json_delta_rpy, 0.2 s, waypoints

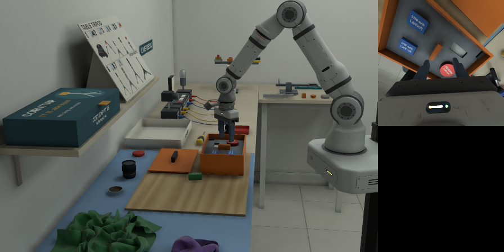R 459 -241 119, 0 0 -100, 37 -93 0, 59. Base. Camera 923 1563 743, -16 -94 -29, -98 17 -2

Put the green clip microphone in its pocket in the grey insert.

{"arm": {"position": {"x": 40.7, "y": 39.2, "z": -0.2}, "rotation": {"roll": 0.3, "pitch": -0.4, "yaw": -7.5}}}
